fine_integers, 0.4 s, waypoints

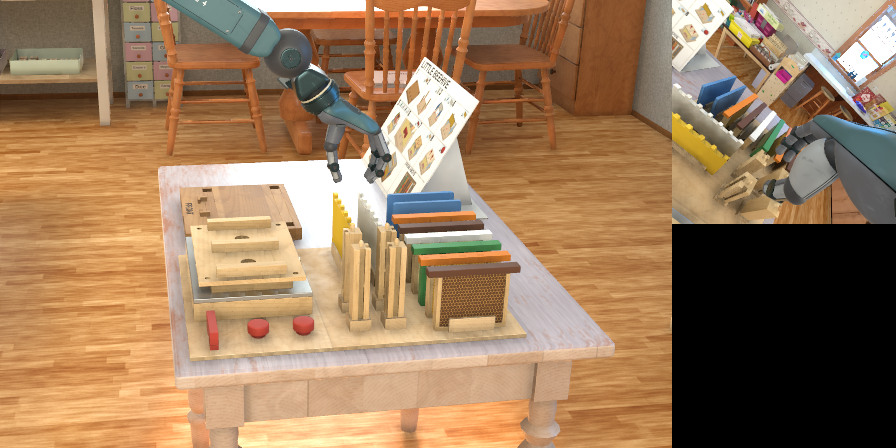R 150 -740 256, 0 0 -100, 10 -99 0, 38, tips 15 20 125, 24 73 125, 6 74 125. Base. Camera -1451 -572 804, 93 -8 -37, -8 -100 2
14961,-74036,25557,31367,1614,-27,3843,1513,1998,12458,2366,7332,12520,601,7350,12497,0,0,0

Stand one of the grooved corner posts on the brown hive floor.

14954,-74099,17965,31368,1624,-16,3836,1530,2015,12386,2363,7335,12507,648,7336,12497,-9,0,2
